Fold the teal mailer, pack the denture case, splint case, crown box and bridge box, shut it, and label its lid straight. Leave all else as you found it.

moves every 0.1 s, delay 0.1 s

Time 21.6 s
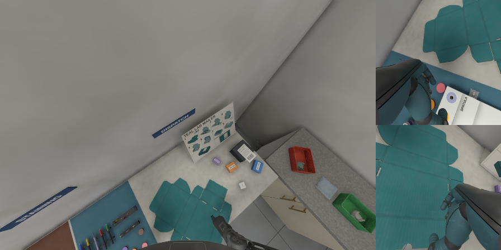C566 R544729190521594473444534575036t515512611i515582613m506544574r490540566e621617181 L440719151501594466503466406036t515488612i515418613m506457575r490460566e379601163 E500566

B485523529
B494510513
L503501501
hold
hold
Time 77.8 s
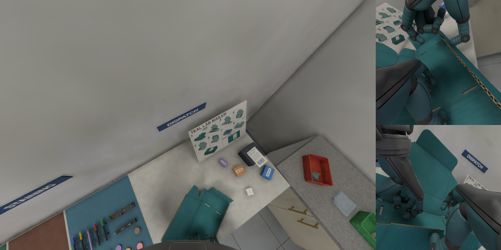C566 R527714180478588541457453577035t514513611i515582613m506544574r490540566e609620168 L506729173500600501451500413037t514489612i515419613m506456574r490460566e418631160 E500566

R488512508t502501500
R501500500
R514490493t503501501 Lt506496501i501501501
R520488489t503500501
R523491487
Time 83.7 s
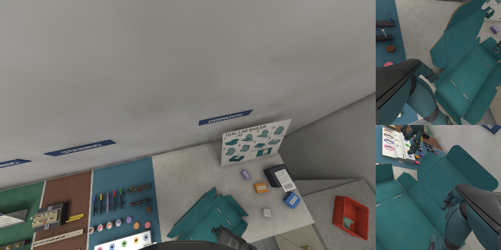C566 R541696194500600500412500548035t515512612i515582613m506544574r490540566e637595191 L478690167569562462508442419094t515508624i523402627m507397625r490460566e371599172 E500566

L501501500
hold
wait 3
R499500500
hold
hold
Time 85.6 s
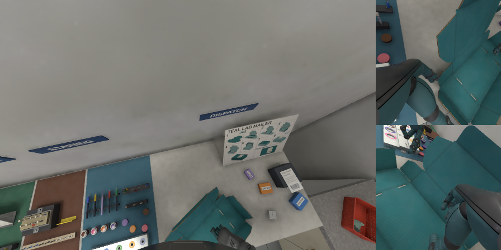C566 R543701190500600500413500549035t515512612i515582613m506544574r490540566e638599186 L480695163570561462508441420094t515508624i523402627m507397625r490460566e373602170 E500566

hold
hold
hold
hold
R500518501
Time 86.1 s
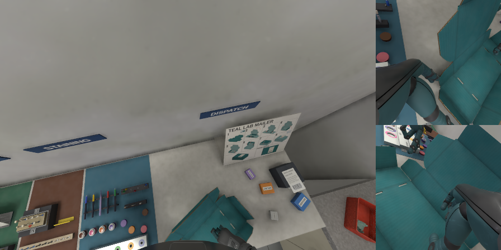C566 R538699193500600500412500548035t515512612i515582613m506544574r490540566e634597190 L475693165570561462508441420094t515508624i523402627m507397625r490460566e368601172 E500566

R500535501
R499540501
R500533501
R501525501
R501518500499500500500
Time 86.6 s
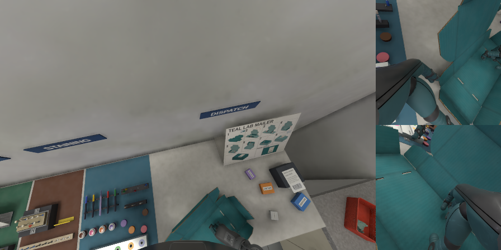C566 R538714193500600500412500548035t515512612i515582613m506544574r490540566e629605186 L475693165570561462508441420094t515508624i523402627m507397625r490460566e368601172 E500566

R500509500
hold
hold
R500507500
R500509500 L500502501
Rt500499501 L504517504
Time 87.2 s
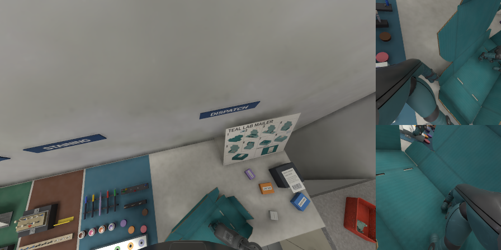C566 R538716193500600499413500548036t515512611i515582612m506544574r490540566e628608185 L475693165570561462508441420094t515508624i523402627m507397625r490460566e368601172 E500566

L509531508
Ri501500502 L515529507500502500500
Rt501500502 L519517502500504500500
L527502491500506500500i503494498
Rt504501503i500505503 L530489484501506502500
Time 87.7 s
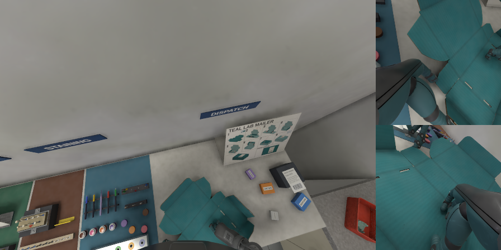C566 R539716193500600499413501548034t512511611i516577611m506544574r490540566e628607185 L479704168568563462509442419095t515508624i517401626m506397625r490460566e373608169 E500566

Ri500507503 L533484482503502509500i507495498e524513479
Rt506502503i499509504 L539487486505497514500i509495498
Rt507503502i499510503 L545492492505497516500i510495498
Rt510504502i499511503 L547496500505499513500i511495497
Rt511504502i499512503 L546500510505502507500i513494497
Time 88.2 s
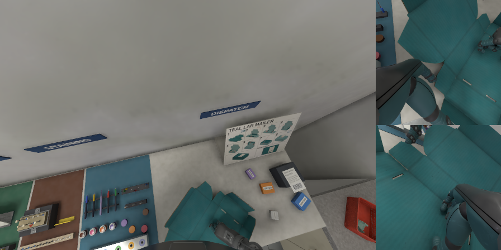C566 R539716193501600500412501548035t510510611i516577612m506544574r490540566e628607186 L492699161551580469525452416095t515508624i515400625m505397625r490460566e387613157 E500566

Rt511504502i499512503 L543503518504503501500i514494497
Ri499512503 L537504526504504498500i515495498
Rt509504502 L528504524502504498500i512506502e520519506
Rt509504502i499512503 L520502517i514508504
L513501510i515510505
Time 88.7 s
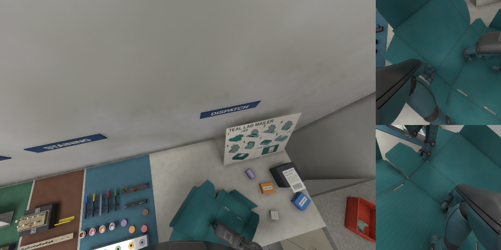C566 R538716193500600500412500548037t514511611i515582612m506544574r490540566e628607186 L505699169545586476530460413096t515508624i519388620m505400626r490460566e405620150 E500566

L498500492498505496500i515512505m502496500
Rt505504501i500508503 L482499477495505495500i513514505
L468495474493505491500i509516506
Rt503502501i500506503 L458487478492504488500i499517506
Rt502501501 L461471492493504486500i493503502m500501500
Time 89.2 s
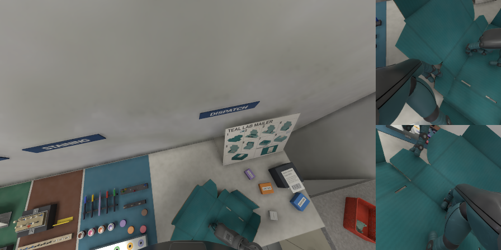C566 R539716193499600500412499548035t518515611i515585613m506544574r490540566e628607185 L498698163551581470523454415095t515508624i535401626m507396626r490460566e397617152 E500566

Rt502500501i500505503 L473460499497506487500t500502500i491494499m500499500
Rt501500501i500505502 L497471494510511493500i492493498m499499500e481494516
Rt500500501i500505502 L519490485525516499500i495495499e512514500
Rt499501501i500505502 L533501480533519502500t500501500e531523487
Rt498500501 L534503479535520504500
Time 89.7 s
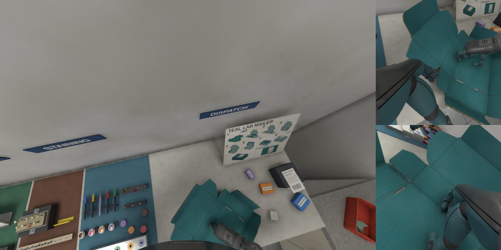C566 R538716193499600500412499548035t519514611i515583613m506544574r490540566e628607185 L496686158555579473501468405096t515510624i524396625m506396626r490460566e382611160 E500566

L533504480535519504500
Rt497499502 L533504480535519503500
Ri501504503 L532505480535519503500
Rt497499502i501503503 L532505480535519504500
Rt496499501 L532506481534520504500
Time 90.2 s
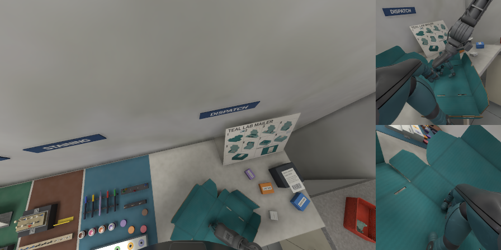C566 R538716193499600500413499549035t518513611i515583613m506544574r490540566e628608185 L513689149545588510469527409096t515511623i524398626m506395626r490460566e400621153 E500566

Rt495499501 L531507481533519504500
L526511484530517503500
Rt495499501i501504502 L521516488525515502500
L510525499516510502500
Rt496499501 L499530509
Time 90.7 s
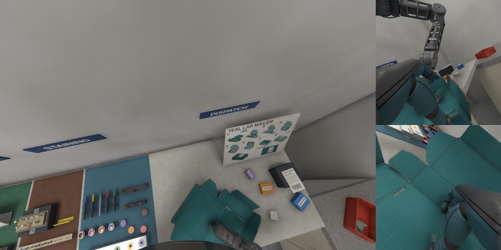C566 R538716193498600500413499549035t516513611i515582613m506544574r490540566e627608185 L527694143548577541444563447096t515511623i524398626m506395626r490460566e420631155 E500566

Rt496499501 L489522516501501501500
L483509520
Ri501503502 L481497522
Ri502503502 L482493524
Rt498499501 L488493526
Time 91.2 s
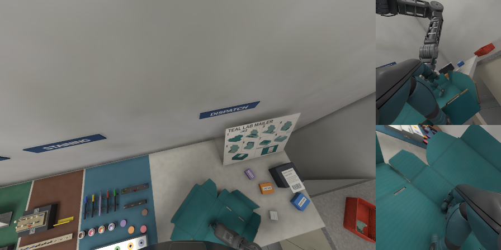C566 R538716193499600500413499549035t514512611i515582613m506544574r490540566e627608185 L522700152548577542442564450096t515511623i524398626m506395626r490460566e417635161 E500566

L496496529t500495501i500503500m500504500
L505500530t500499501i500503500
L512503527i500507500m500510500
Rt499499501i502502502 L520505522t498493502i500496499m500501500
L524504516t497487503i500497499m500502500r500500498
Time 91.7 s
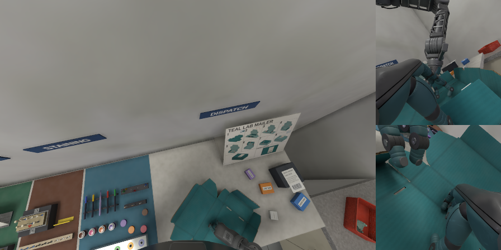C566 R538716193499600500413499549036t514512611i515582612m506544574r490540566e627608185 L523699165548577542442564449094t518513623i523406627m506403626r490460566e410636166 E500566

L518502509t498482503i500499500m500501500r500500497
L507502504t500485502m500504500
Rt499499501 Lt500490501i500503500r500500498
Ri501502503 Lt500492500i500504500m500504500r500499498
Lt500492500i500504500m500504500
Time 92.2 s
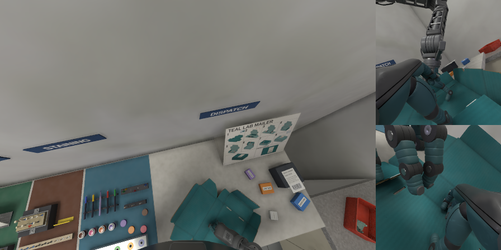C566 R538716193499600500413499549036t515512611i515582612m506544574r490540566e627608185 L529700168548577542442564449075t515495626i523405627m506405626r490460563e415638167 E500566

Lt500492500i500504500m500505500
L498500500t500492499i500505500m500506500r500500499
L497500499t500492499i500506500m500506500r500500499
L497500499t500493498i500507499m500507499r500500498
Lt500519499i500496499m500495500r500501505
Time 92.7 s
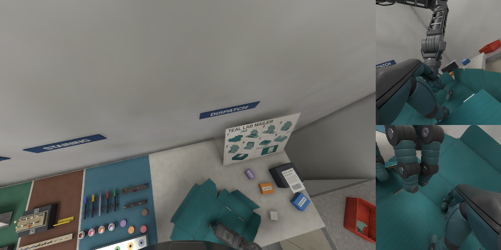C566 R538716193498600500413499549036t515512611i515582613m506544574r490540566e627608185 L529700168548577542442564449053t515481625i523413627m506413626r490459561e415638167 E500566

Lt500525498
Ri501502502 Lt500528498
Lt500526497
Rt499500501 Lt500526496
Lt500526495
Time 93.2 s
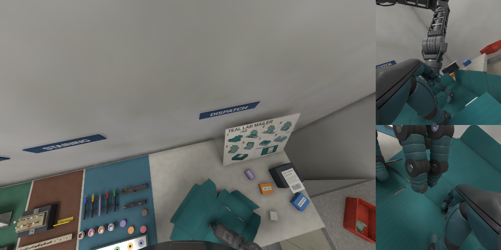C566 R538716193498600500413499549036t515512611i515582613m506544574r490540566e627608185 L530698169549576543443565449069t515491625i523408626m506408626r490460566e415638166 E500566

L487505492t501529494i500496500m500497500
L474504484t501529493
Ri500501502 L465500475t501538488i500489499m500489500e480490495
L466495469500501501500t500541486e482488491
Ri499500502 L474487470t499545484
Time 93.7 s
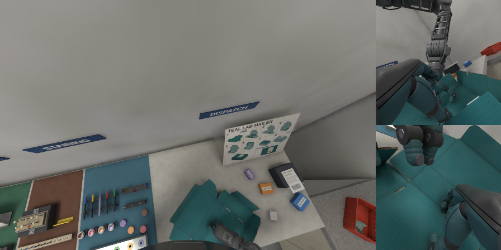C566 R538716193498600499413499549035t516513611i516583613m506544574r490540566e627608185 L524695164549576542443564449082t517496627i523399625m506400626r490460566e411636165 E500566

L489468480t499523488
L499462489t499508495
L499477495t499490505
Ri499500503 L499493500t499482509
Ri500500503 Lt499481509
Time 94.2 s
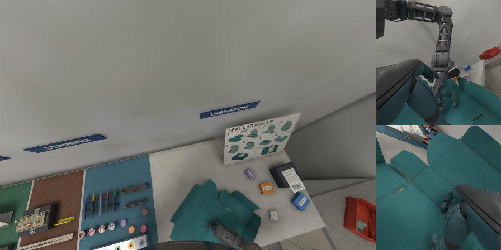C566 R538716193498600500413499549036t515512611i515582612m506544574r490540566e627608185 L519684156548577542442564449096t516527616i523396625m506396626r490460566e404630161 E500566

hold
R504505501i500500502
R505497501
R508488500
R511481498t501500500
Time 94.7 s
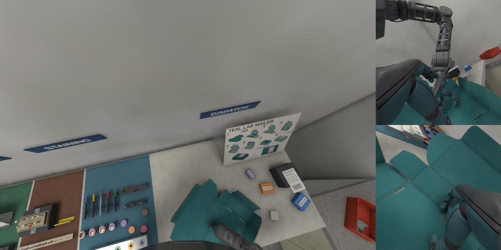C566 R539715193499600500412499548036t514512612i515582615m506544574r490540566e628607185 L518684156548577542442564450096t515511623i523396625m506396626r490460566e404630161 E500566

R515478497500497499500i500500499
R519476500500493500500i500500498
R525473504500487500500
R530469509500480500500i500500499
R526473510500479500500
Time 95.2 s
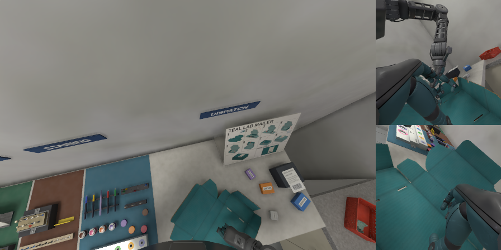C566 R548702193500600500407500537036t515512612i515582613m506544574r490540566e635594192 L519684156549577542442564449096t515511623i523396625m506396626r490460566e404630161 E500566

R515485507
R503496502500496500500
R499500499
hold
Ri500501501
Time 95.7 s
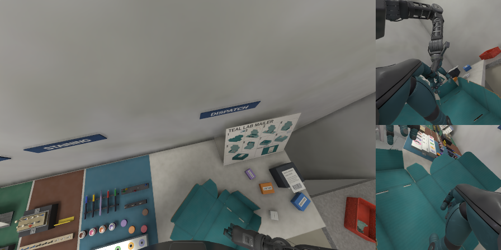C566 R553697196500600500402500521036t515512612i515582613m506544574r490540566e639583201 L519684156548577542442564450096t515511623i523396625m506396626r490460566e404630161 E500566

Rt501496505i501506506m499500509
Rt501488510i503514511m499511531
Rt500481511i505518510m499540547
Rt497481506i507514505m501553540
Rt499488502i506509501m501550520
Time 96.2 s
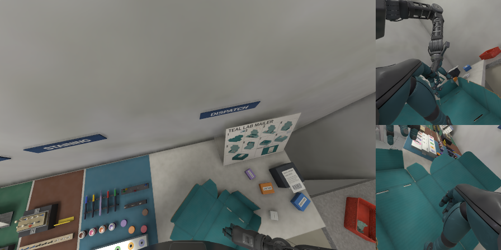C566 R554697196500600500402500522070t516497623i519600624m505565616r490540566e639583201 L519684156549577542442564449096t515511623i523396625m506396626r490460566e404630161 E500566

Ri504503500m501527503
Rt501498500i502502500m500513500
Rm500506499
R501505503t500505501i500492501m500495500
R504513509t500506501i500495501m500496499
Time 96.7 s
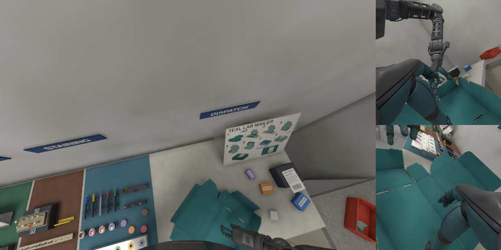C566 R554697196500600500402500522096t515488623i524606624m506606625r490540566e639583201 L519684156549577542442564449096t515511623i523396625m506396626r490460566e404630161 E500566

R507521512500499500500t500507501i500495500m500495500
R507525511t500505501i500501499m500496500
R504525508i500503498
R502524504i500504498
R501522501i500504498
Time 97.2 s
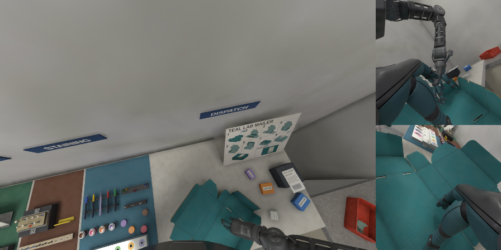C566 R556708201500600500402500521085t515496625i523595627m506597625r490540566e638589199 L519684156548577542442564449096t515511623i523396625m506396626r490460566e404630161 E500566

R500519500i500504498
R500514500t500500499i500509498
Rt500506501i500504499m500495500r500500499
Rt501521502i500497501m500489501r500500497
Rt501535500i500487502m500483500
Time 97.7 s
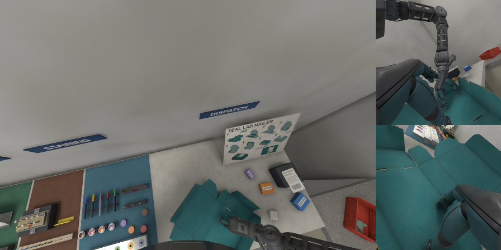C566 R556713201499600500402499521085t515497625i523597627m506596624r490540566e636595196 L519684156549577542442564449096t515511623i523396625m506396626r490460566e404630161 E500566

Rr500500497
Rt502529500i500495501m500490500 L504500504501498499500
Rt502509500i500505499m500505501r500500501 L514499515503493497500
R496507505501501501500t501490499i501509497m500516501r500500503 L515498524504490496500
R492507512501504501500t501481498m500518501r500500504 L501497528503493497500
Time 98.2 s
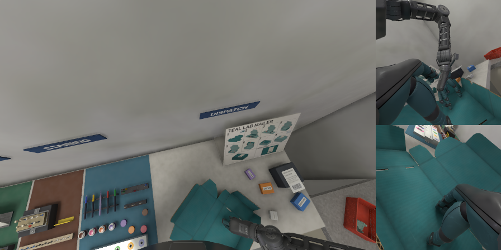C566 R557713200501600499402501521058t514514626i523589629m506584625r490540563e636594197 L523684160548574547447567448096t515511623i523396625m506396626r490460566e407631161 E500566

R487507518501507501500t501478497i501510497m500515500 L481499527502498499500
R485507522501508501500t499480497i500511496m500513500r500500501 L466500528501502500500
R486506521500508500500t500494499i500513495m500512500 L459500528501503500500
R488505520500508498500t500501500i500514493m500510500 L456500528500504500500
R488505519500508498500i500510496m499505501 L457501529500504500500e458485525
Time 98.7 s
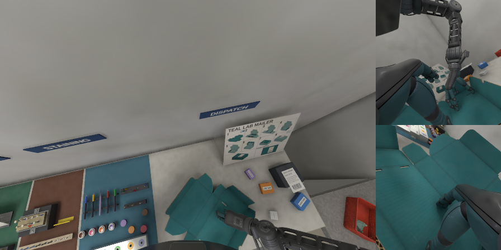C566 R550713208498600500405498531094t515490624i524599626m507600624r490540566e635598197 L510683174549572549449569449096t515511623i523396625m506396626r490460566e397631168 E500566

R488505518500508498500t500507502i500499501m499497502 L458502530500504500500e461483525
R491504516499507498500t500513502i499491504m499492502r500500497 L459503530501503500500e465482526
R496505510i499490503 L460505531501503500500e469482527
R500505505500502498500r500500497 L461506532500503500500
Rt500506501m498498501r500500497 L462507532500503500500
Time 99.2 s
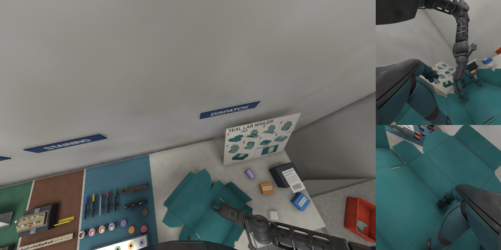C566 R545713214499600500408499540085t515497625i523597626m508597625r490540564e633602199 L490685189552572546446569453096t515511623i523396625m506396626r490460566e378622181 E500566

Rt500503501i500501500m498499501r500500497 L468506526500502500500
Rt500502501m498500501r500500497 L482503515
Rt500502500i500502500r500501498
Rt500501500m498502501r500501500
Rr500500502
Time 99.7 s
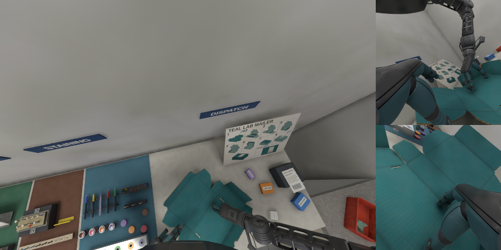C566 R545713214499600500408499540086t515497625i523598626m508597625r490541560e633602198 L479686197553572544445569454096t515511623i523396625m506396626r490460566e370615189 E500566

Rt500499500i500501499r500500503
hold
Rr500500502 L501500501
hold
Rr500499502
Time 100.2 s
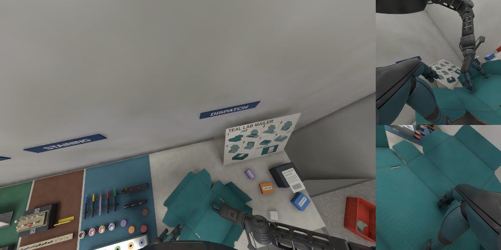C566 R545713214499600500408499540087t515496625i523599625m508596625r490541563e633602198 L480686197553572544445569454096t515511623i523396625m506396626r490460566e370616189 E500566

hold
Ri500501500r500500501
L501500499
R503507502499501497500 L505504488500494500500
R503509502 L510509476500488500500
R504509501499501497500m498503501 L511516473500488500500
R504509501 L508522483500491500500
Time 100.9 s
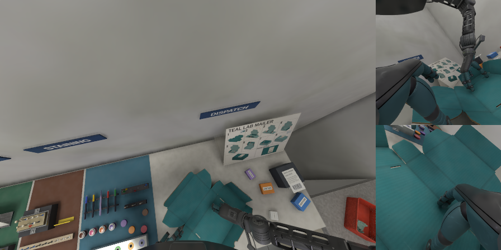C566 R545713215499600500408499540088t515495625i523600625m508596624r490541565e633603199 L482688193550572548449569450096t515511623i523396625m506396626r490460566e374619184 E500566

L504527495
L505528502
L506524508
R504509501499500497500 L508517511
L510510512
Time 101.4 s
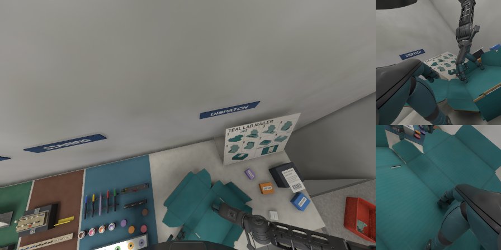C566 R545713215499600500409499540088t515495625i523600625m508596623r490541565e633603199 L485700190546572553453570446096t515511623i523396625m506396626r490460566e385628180 E500566

R504509501499501497500 L512505514
L513501515
L513500514
L508500509
L503500504
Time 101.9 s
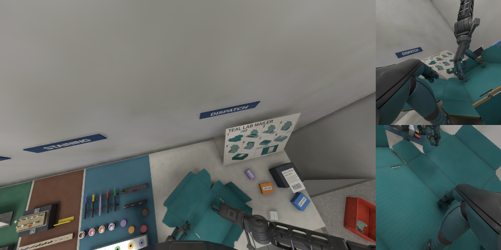C566 R545713215499600500408500540088t515495625i523600625m508596623r490541565e633603199 L491703197546572552453569446096t515511623i523396625m506396626r490460566e388631182 E500566

hold
Lt500499500
L500499501
L506497498
L514494495
L518489491
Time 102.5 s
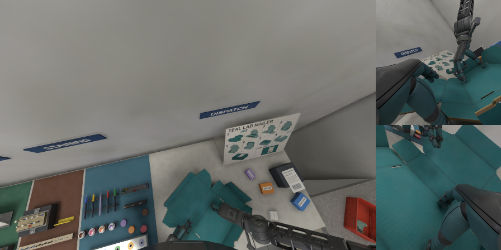C566 R545713215499600500408500540088t515495625i523600625m508596623r490541565e633603199 L493703197546572552453569446096t515510623i523396625m506396626r490460566e389632182 E500566

L517487490
L516486492
L518487495t501500500
L519488499
L520490503t502500500
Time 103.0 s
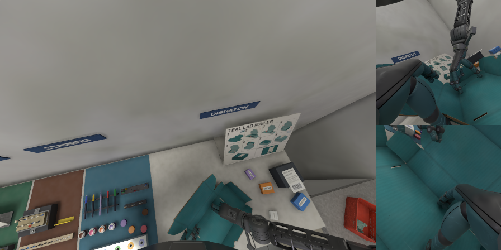C566 R545713215500600500408500540088t515495625i523600625m508596623r490541565e633603199 L502697193546572552453569446096t514511623i523396625m506396626r490460566e393633178 E500566

L519492509t502499500
L518495513
L516498517
L514501519t501497501
L510505521t501495501
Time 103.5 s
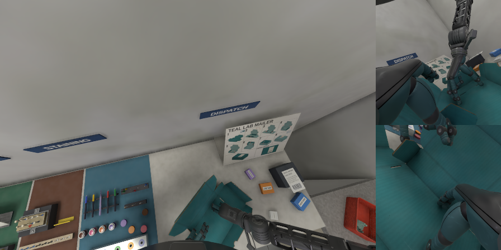C566 R545713215500600500408500540088t515495625i523600625m508596623r490541565e633603199 L511693198546572552453569446096t516512623i523396625m506396626r490460566e397635177 E500566

L508508521
L504506514
hold
L493495491t499499500e494495494
L485490480e488490491
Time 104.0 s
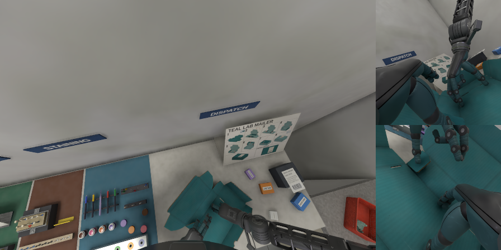C566 R545713215500600500408500540088t515495625i523600625m508596623r490541565e633603199 L515696205546572552453569446096t517507624i523396625m506396626r490460566e400638180 E500566

L478492473t498499500e484487491
L476497474t499501500
L480497474t499503500
L486492473t500504500
L497485470t500503500
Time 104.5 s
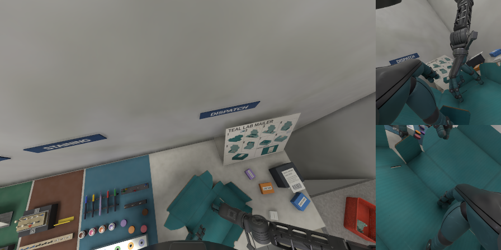C566 R545713215500600500408500540088t515495625i523600625m508596623r490541565e633603199 L506692193546572552453569446096t515508624i523396625m506396626r490460566e394633176 E500566

L507480469
L520482468
L530489468
L537494469
L538495468
